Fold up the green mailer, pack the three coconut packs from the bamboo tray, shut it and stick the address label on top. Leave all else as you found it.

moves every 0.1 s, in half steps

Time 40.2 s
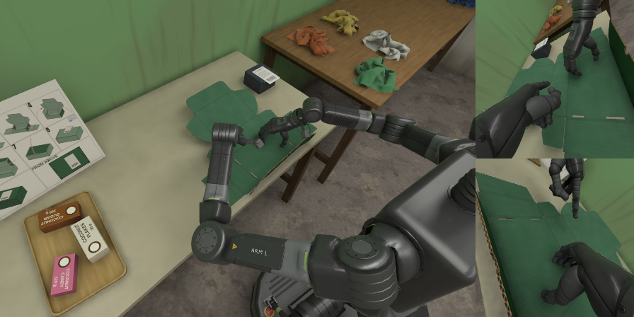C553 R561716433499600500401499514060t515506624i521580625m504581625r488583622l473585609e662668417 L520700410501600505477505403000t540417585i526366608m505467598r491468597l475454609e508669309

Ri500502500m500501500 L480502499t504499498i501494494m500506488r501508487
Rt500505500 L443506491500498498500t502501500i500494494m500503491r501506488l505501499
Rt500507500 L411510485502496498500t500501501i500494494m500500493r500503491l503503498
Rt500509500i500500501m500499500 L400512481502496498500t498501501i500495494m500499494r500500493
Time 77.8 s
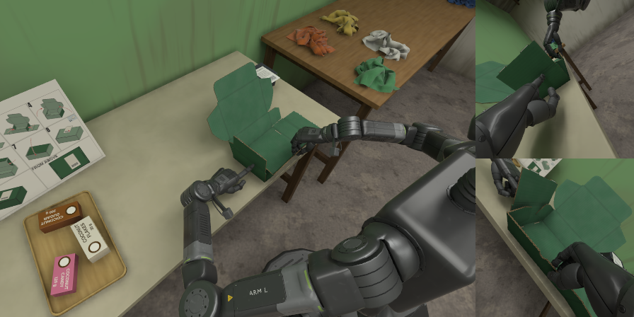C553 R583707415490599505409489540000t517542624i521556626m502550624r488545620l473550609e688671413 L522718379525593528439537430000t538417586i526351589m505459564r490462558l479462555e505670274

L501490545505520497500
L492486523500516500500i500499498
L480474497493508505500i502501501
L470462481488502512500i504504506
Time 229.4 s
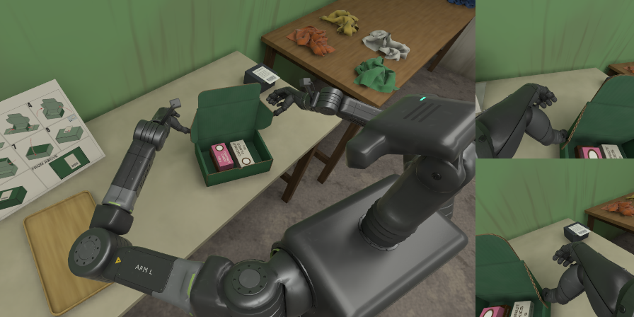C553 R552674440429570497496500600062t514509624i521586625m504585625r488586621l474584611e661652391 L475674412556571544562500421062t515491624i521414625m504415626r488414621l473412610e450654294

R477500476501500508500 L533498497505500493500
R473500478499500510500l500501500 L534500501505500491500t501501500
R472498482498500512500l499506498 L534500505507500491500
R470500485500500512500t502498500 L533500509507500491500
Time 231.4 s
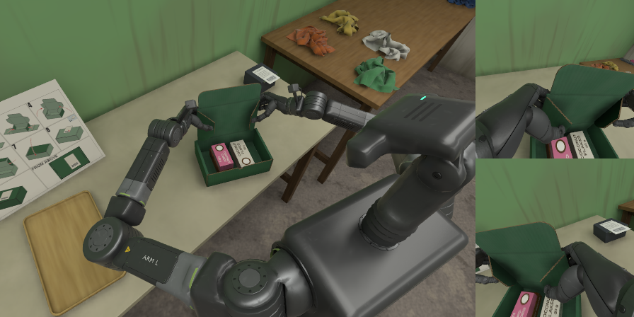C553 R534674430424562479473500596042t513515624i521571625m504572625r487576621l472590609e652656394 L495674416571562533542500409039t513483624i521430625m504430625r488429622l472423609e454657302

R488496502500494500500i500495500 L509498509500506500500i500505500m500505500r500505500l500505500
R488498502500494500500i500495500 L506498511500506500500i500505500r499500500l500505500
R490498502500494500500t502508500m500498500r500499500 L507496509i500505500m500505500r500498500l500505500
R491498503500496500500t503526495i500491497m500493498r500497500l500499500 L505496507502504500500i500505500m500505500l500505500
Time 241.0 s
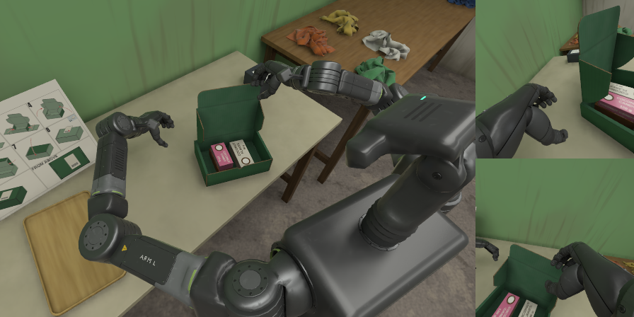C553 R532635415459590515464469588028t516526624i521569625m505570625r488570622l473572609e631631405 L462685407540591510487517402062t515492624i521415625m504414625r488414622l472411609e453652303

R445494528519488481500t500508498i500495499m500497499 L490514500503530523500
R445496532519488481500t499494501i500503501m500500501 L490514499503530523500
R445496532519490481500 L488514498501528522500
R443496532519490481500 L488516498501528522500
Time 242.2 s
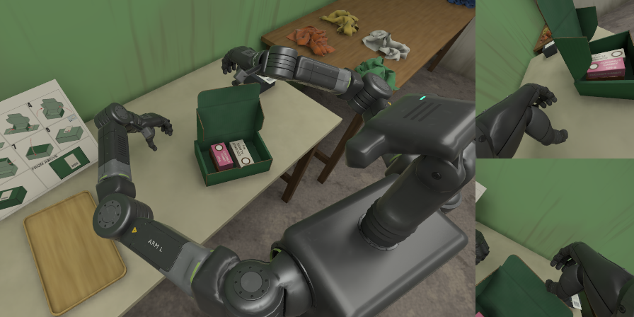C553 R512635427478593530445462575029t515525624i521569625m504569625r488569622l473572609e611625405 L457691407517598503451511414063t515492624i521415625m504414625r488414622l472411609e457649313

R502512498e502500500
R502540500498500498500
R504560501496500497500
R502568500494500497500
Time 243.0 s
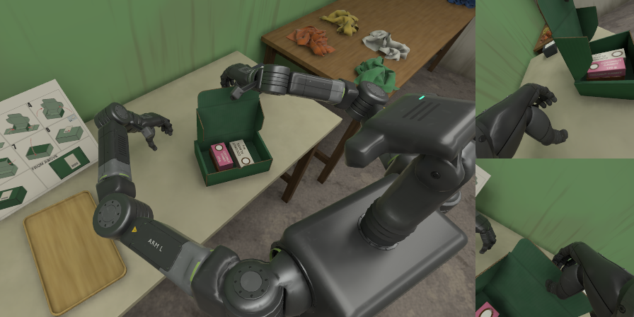C553 R512649427480594528444466576029t515525624i521569625m504569625r488569622l473572609e613632405 L457691407517598503451511414063t515492624i521415625m504414625r488414622l472411609e457649313

hold
hold
R504498499
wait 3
Rt500504500i500495500m500496500r500494500l500495500
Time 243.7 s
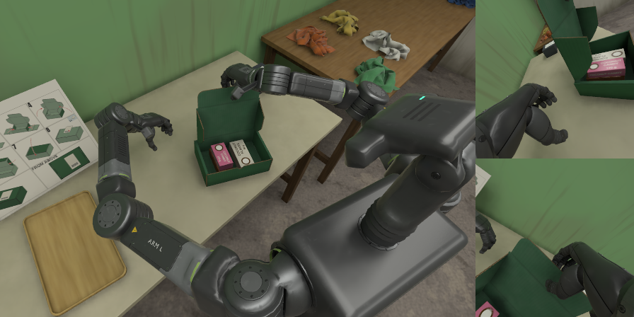C553 R513649427480594528444466576028t515525624i521569625m504569625r488569622l473571609e613632405 L457691407517598503451511414063t515492624i521415625m504414625r488414622l472411609e457649313

hold
Ri500495500m500496500r500494500l500495500
Rt500503500i500495500m500496500r500494500l500495500
Rt500503500i500495500m500496500r500494500l500495500
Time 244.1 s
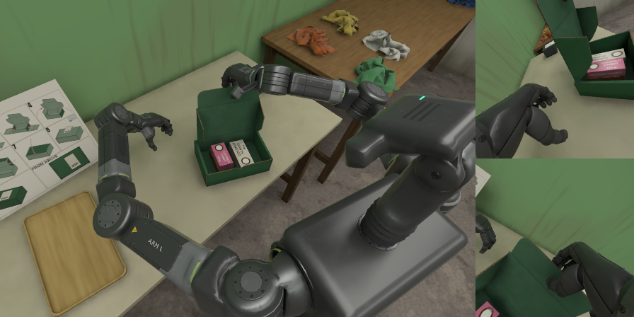C553 R513649427480594528444466576018t515530624i521561625m504563625r488561622l472564609e613632405 L457691407517598503451511414063t515492624i521415625m504414625r488414622l472411609e457649313

Rt500503500i500495500m500496500r500494500l500494500
Rt500503500i500495500m500496500r500494499l500494500
Rt500503500i500495500m500496500r500494499l500494500
Rt500504500i500494500m500496500r500495500l500494500
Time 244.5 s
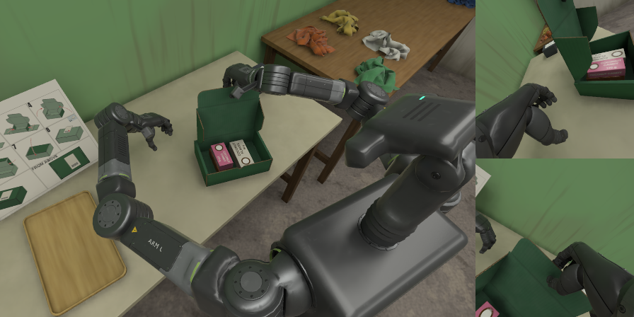C553 R513649427480594528444466576008t515533624i521555626m504558625r488553621l472557610e613632405 L457691407517598503451511414063t515492624i521415625m504414625r488414622l472411609e457649313

Rt500504500i500494499m500496500
Rt500504500i500496499m500496500
Rt500499500i500499499m500496500
Rm500495500
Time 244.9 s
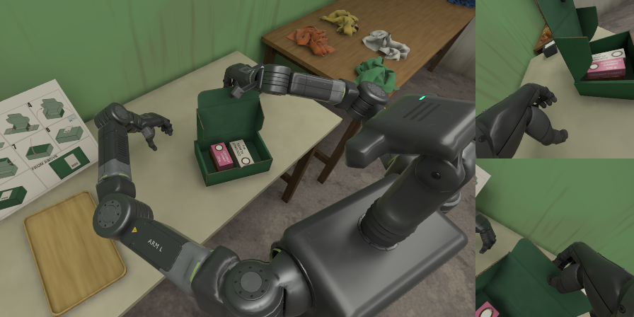C553 R513649427480594528444466576004t515534625i521553625m504553625r488551622l472553609e613632405 L457691407517598503451511414063t515492624i521415625m504414625r488414622l472411609e457649313

Rt500506499i500496499m500500499r500497500l500497500
Rt501515496i499493498m500500499
Rt502521493i499489496m500499498
Ri499488495m500497499
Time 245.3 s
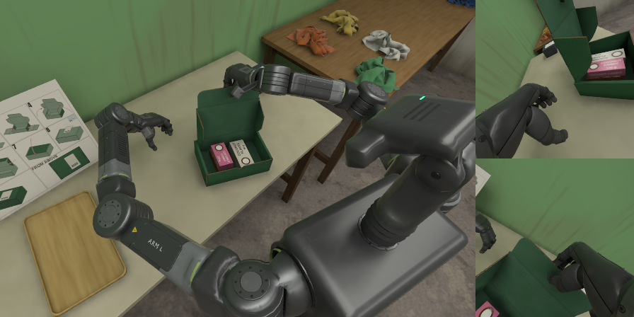C553 R513649427480594528444466576000t516538624i521554626m504552623r488548622l472551609e613632405 L457691407517598503451511414063t515492624i521415625m504414625r488414622l472411609e457649313

R502496500t501519493i499486495m500497499l500499500
Ri498486494
L502498498
hold
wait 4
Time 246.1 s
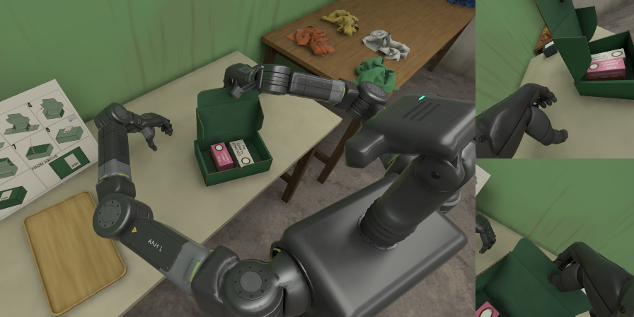C553 R512649427480594527444466576000t515538624i520553626m504551624r488548622l472550610e613632405 L457691407517598503451511414063t515492624i521415625m504414625r488414622l472411609e457650313

R507500493513500508500
R510502489526500518500
R510506487529500523500e528528500
R508508487529500523500
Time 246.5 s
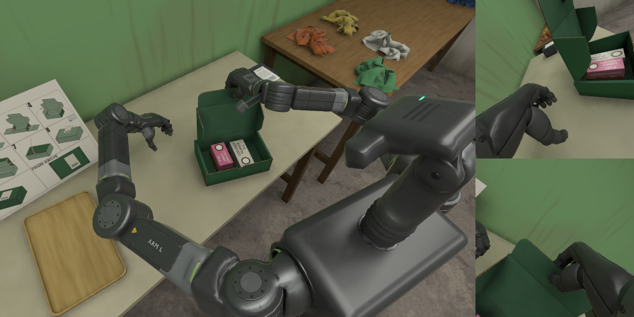C553 R513650426469585543450447569000t515538624i520554626m504551624r488548622l472550609e617635405 L457691407517598503451511414063t515492624i521415625m504414625r488414622l472411609e457650313

R507512491529500523500
R505518495529500521500
R504526499529500521500
R504532501529500523500
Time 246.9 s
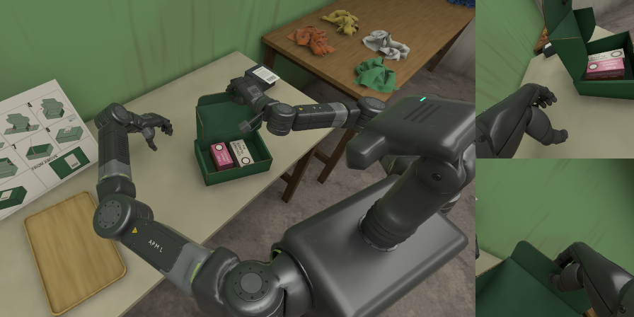C553 R514651425457568560460427555000t514540624i520555626m504552624r488549622l472550610e620644404 L457691407517598503451511414063t515492624i521415625m504414625r488414622l472411609e457650313

R501538508529498523500t502516494m500496498r500497498e514554486
R497544518529498521500e510550485
R494550527529500521500i500482493r501495498l501499499e502552484
R491556533527500520500e495552481
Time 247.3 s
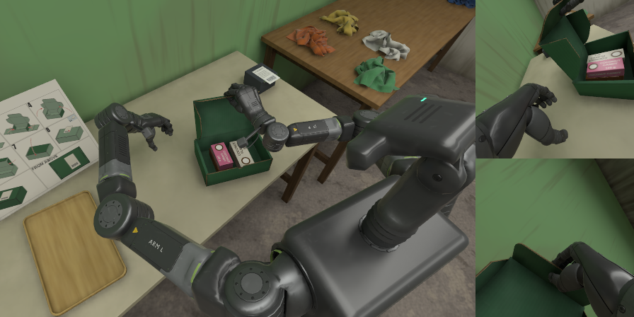C553 R512657430448545572473411536000t515540624i523554626m504552624r487549622l473549609e622654401 L457691407517598503451511414063t515492624i521415625m504414625r488414622l472411609e458650314

R489558535527500520500e487552480
R490556529525500520500i496488495e481548479
R495542509518500513500i495488495
R504518484509498505500
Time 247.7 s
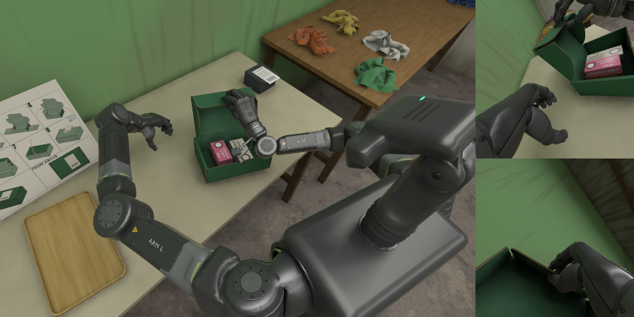C553 R511664434444526579484403520000t514538624i522552626m504552624r487550623l473549609e620663397 L457691407517599503451511414063t515492624i521415625m504414625r488414622l472411609e457650313

R517490456496498497500
R524470433485500492500
R528472421480500487500t503517493r501493497e519490505
R531486416480500487500e514492504
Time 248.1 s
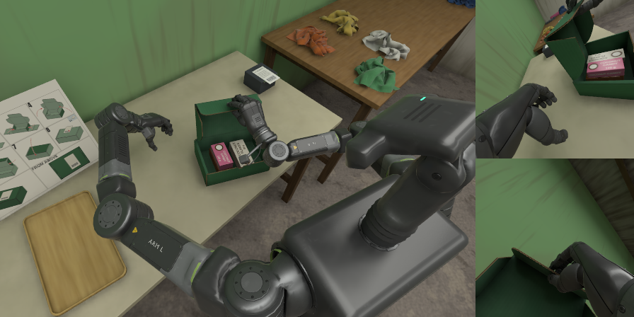C553 R516659419445536576479407529000t514538624i522551625m504551624r487549622l473549609e624662398 L457691407517598503451511414063t515492624i521415625m504414625r488414622l472411609e457650313

R531496412482500487500e506502499
R531502418482500487500e499508496
R520504446487500490500
hold
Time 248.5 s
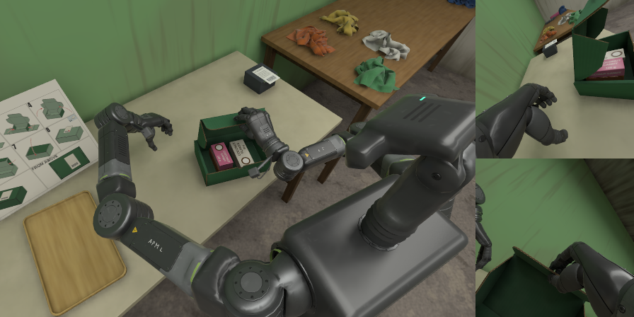C553 R521660406448547572472412537000t515537624i522551625m504551624r487548622l473549609e624663397 L457691407517598503451511414063t515492624i521415625m504414625r488414622l472411609e457650313

R503500496t503519493r501496498
hold
Rt502514496i499491497m500498499r501497499
R503498492t501505499i500497499m500499500r500499500
R506496487t500499500i500501500m500501500r500501500
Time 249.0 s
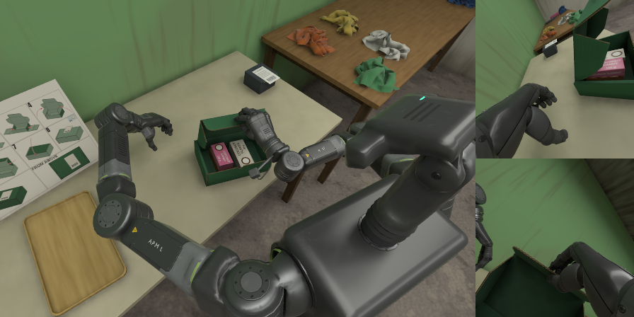C553 R521660405448547572472412538000t515536625i522552626m504551624r487549623l473549609e624663397 L457691407517598503451511414063t515492624i521415625m504414625r488414622l472411609e457650313

R509490477498500500500m500501500l500502500
R513482468494500497500t500499500i500502500m500502500r500502499l500503500
R514472462491500495500t500498500i500502500m500503500r500503500l500503500 L504498499
R512466463489500492500t500495500i500508500m500507500r500507500l500506500e475486506 L510502501
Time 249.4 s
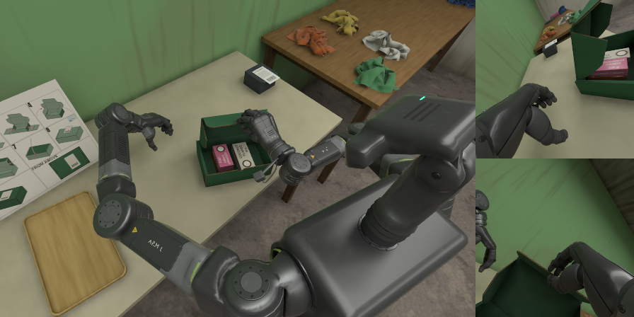C553 R523656398450552569469415542005t514534625i522555626m504554624r486552622l473552609e622664397 L457691407517598503451511414063t515492624i521415625m504414625r488414622l472411609e457650313

R498460486484502487500t500490500i500514499m500512501r500517501l499516501e466472513 L525510510e505502507
R484454512476502482500t501486500i499517499m500515501r500523500l499517501e461460516 L540520516e509506509
R475452529471502479500t501486500i499515500m500516501r501515499l499516501e459452516 L550524520
R473454532471502479500t500492500r501510499l500512500 L552526520
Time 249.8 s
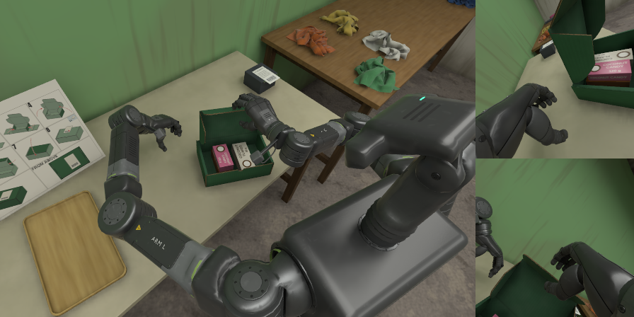C553 R520647401459570559460428557039t515519625i521574626m504572625r487573622l472572610e614656400 L466696411517599502451511414063t515492624i521415625m504414625r488414622l472411609e459651315

R475464533471502477500l500509499 L546522517
R477476531469500477500 L537516512
R479488531469500479500m500501500l500502500 L531512509
R481496530469502479500 L525510508
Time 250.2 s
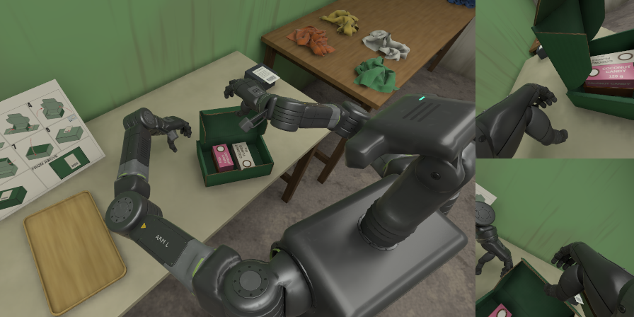C553 R515644407472587541450451571043t515518625i521576626m504576625r487577622l472579609e607648402 L473700414517599502451511414063t515492624i521415625m504414625r488414622l472411609e461654317

R481500532469502479500 L523510508
R479500531471500479500e470470500 L523510508
R481502532471500479500e468470497 L523510508
R483500530472502482500e468472495 L521508505
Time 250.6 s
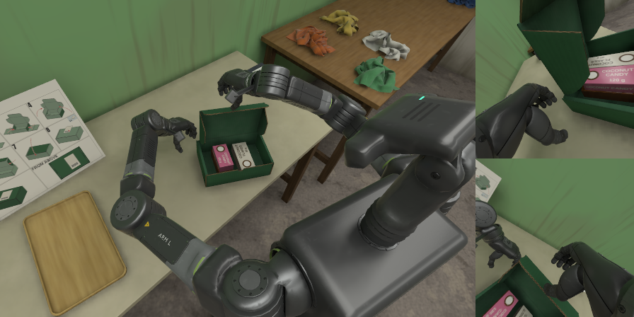C553 R511645414487597519445477580044t515518625i521576626m504576625r487577622l472579609e600642401 L477703416517598502451511414063t515492624i521415625m504414625r488414622l472411609e463656318

R489498517483502489500 L514504502
R499498504494500497500
L504496499
hold
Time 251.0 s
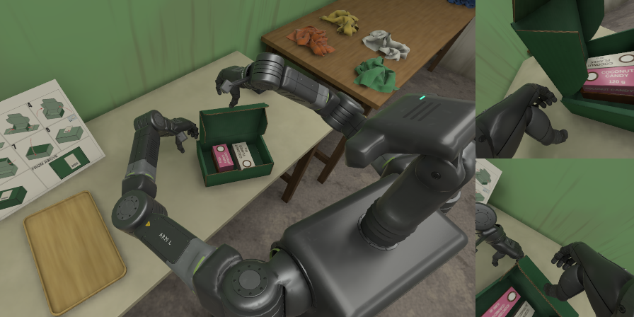C553 R510645415490599514444483581044t515518625i521576626m504576625r487577622l472579609e597640401 L479703416517598502451511414063t515492624i521415625m504414625r488414622l472411609e464656318

R502498502
R499500518502504500500 L510502498500504500500
R497502536502506500500 L523506495500506500500
R494502542500508500500 L529508494500506500500
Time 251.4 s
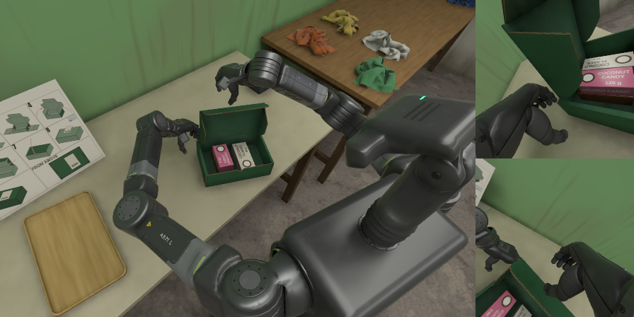C553 R509646420491598515447483583044t515518625i521576626m504576625r487577622l472579609e597639401 L481704415517598502448511415063t515492624i521415625m504414625r488414622l472411609e464657319

R494502540500508500500 L527506494500506500500
R498504528502506500500 L521504495500506500500
R502508516502504502500 L517502496500506500500
R504516499 L510500498
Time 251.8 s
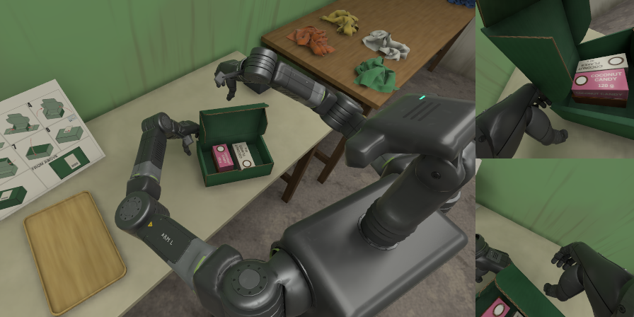C553 R509648426491598515450482585044t515518625i521576626m504576625r487577622l472579609e596639400 L485706415517598501445511417063t515492624i521415625m504414625r488414622l472411609e465658319

R507520483
R510520471
R513518466
R514518464
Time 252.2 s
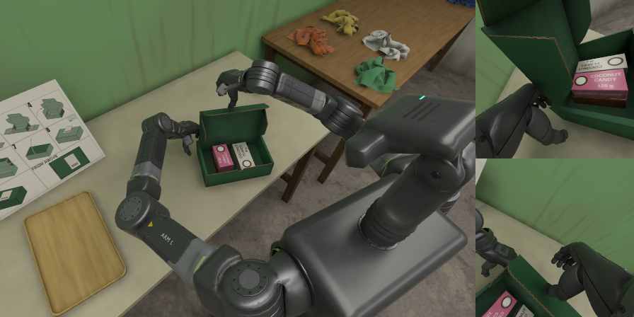C553 R510652420491598516450482585043t515518625i521576626m504576625r487577622l472579609e598643400 L485706415518598501445511417063t515492624i521415625m504414625r488414622l472411609e465658319

R514518462
R514520462
R512520461
R512520459t500498500e504510499
